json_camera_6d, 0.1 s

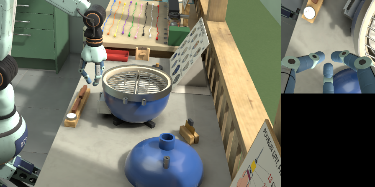R -179 -48 1561, -7 88 46, 99 10 -4, 13, tips 0 -15 146, 13 7 146, -12 7 146. Base. Camera 901, 6 -89 -46
{"arm": {"position": [-0.179, -0.048, 1.561], "rotation": [0.083, -0.459, 0.885, 0.994, 0.102, -0.041], "gripper": 0.013, "thumb": [0.000, -0.015, 0.146], "index": [0.013, 0.007, 0.146], "middle": [-0.012, 0.007, 0.146]}, "base": [0.000, 0.000, 0.000]}

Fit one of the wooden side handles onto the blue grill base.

{"arm": {"position": [-0.177, -0.048, 1.563], "rotation": [0.081, -0.457, 0.886, 0.994, 0.102, -0.038], "gripper": 0.013, "thumb": [0.000, -0.014, 0.146], "index": [0.013, 0.007, 0.146], "middle": [-0.013, 0.007, 0.146]}, "base": [-0.015, -0.016, -0.001]}
